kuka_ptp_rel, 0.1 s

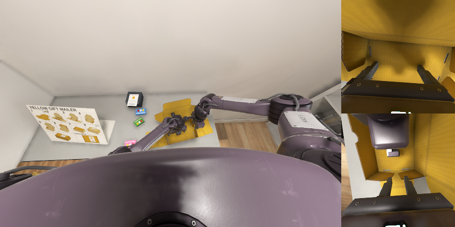R joints 56 40 -99 84 -54 -22 27, 409 -202 78, 2 0 -100, 98 20 2, 33. L joints 16 -7 -47 53 -19 -68 75, 381 -69 15, 1 0 -100, 18 -98 0, 110. Torso joints 911. Base. Camera 110 -5 843, 47 -3 -88, -7 -100 0

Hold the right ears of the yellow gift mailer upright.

R: PTP_REL {A1 -0.06, A2 0.02, A3 -0.15, A4 0.29, A5 0.11, A6 -0.46, A7 0.04}
R: GRIP(28.2)
L: GRIP(110.0)
